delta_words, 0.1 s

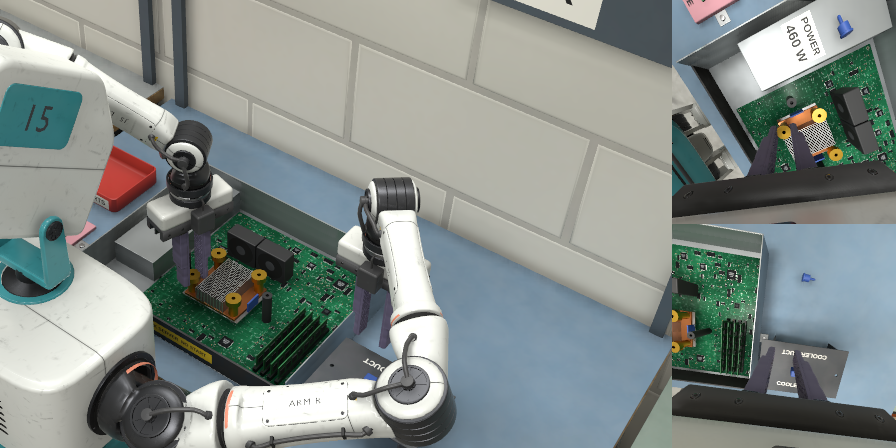R 137 1165 1077, 0 100 0, 83 0 -56, 34. L -150 1210 1228, 0 100 0, 78 0 63, 23. Base. Camera 1265, 5 66 75, 100 -7 0

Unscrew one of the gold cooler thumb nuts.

R right 0 L up 1 cw 2 open 11 B500500500
